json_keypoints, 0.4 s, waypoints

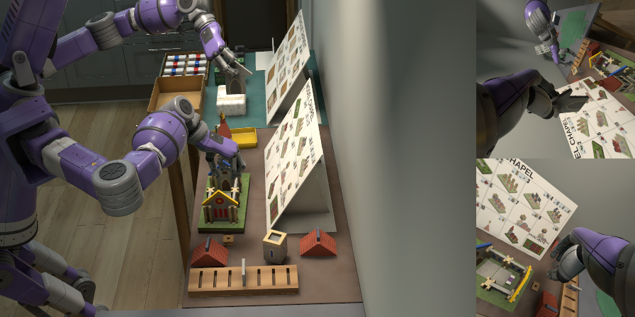R 459 -353 213, 1 0 -100, 84 -55 1, 27, tips 15 26 124, 24 68 126, 7 68 125, -10 40 67. L 612 -144 381, 54 -35 -77, 54 84 0, 1, tips 16 -38 124, 23 -54 125, 9 -54 125, -9 -34 65. Base. Camera -103 -1550 1166, 37 74 -57, 87 -49 -7
{"right": {"points": [458.6, -352.5, 332.7, 439.9, -339.8, 212.5, 478.9, -365.4, 212.8], "thumb": [15.2, 25.9, 124.2], "index": [23.8, 67.6, 125.7], "middle": [6.7, 67.7, 125.2], "ring": [-10.3, 39.6, 66.5]}, "left": {"points": [547.1, -102.9, 473.2, 617.5, -135.6, 381.1, 606.2, -153.1, 381.0], "thumb": [15.5, -38.1, 124.0], "index": [23.4, -54.0, 125.4], "middle": [9.1, -54.0, 124.8], "ring": [-9.5, -34.1, 65.3]}, "base": [0.0, 0.0, 0.000]}

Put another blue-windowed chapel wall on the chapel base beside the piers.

{"right": {"points": [425.2, -502.7, 283.8, 406.1, -490.3, 163.7, 446.2, -514.9, 164.0], "thumb": [15.1, 25.7, 124.3], "index": [24.5, 66.9, 125.3], "middle": [6.6, 67.7, 125.2], "ring": [-10.3, 39.1, 66.6]}, "left": {"points": [547.2, -102.9, 473.2, 617.4, -135.9, 381.1, 606.5, -152.7, 381.0], "thumb": [18.8, -65.5, 111.2], "index": [21.1, -40.8, 119.3], "middle": [5.6, -41.1, 117.9], "ring": [-9.5, -34.1, 65.4]}}
